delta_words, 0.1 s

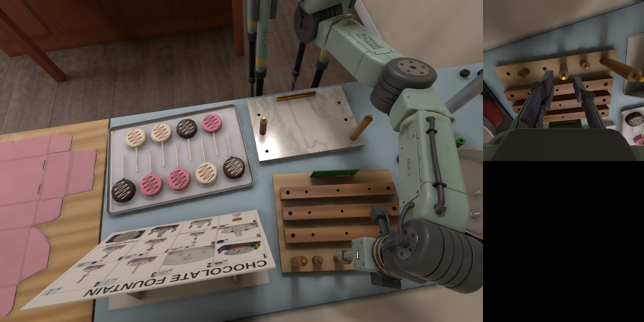R 226 562 10, 0 100 0, -99 0 11, 36. Base. Camera 694, -3 92 40, 100 4 0

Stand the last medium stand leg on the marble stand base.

R left 1 down 13 near 3 tipaway 0 B500500500
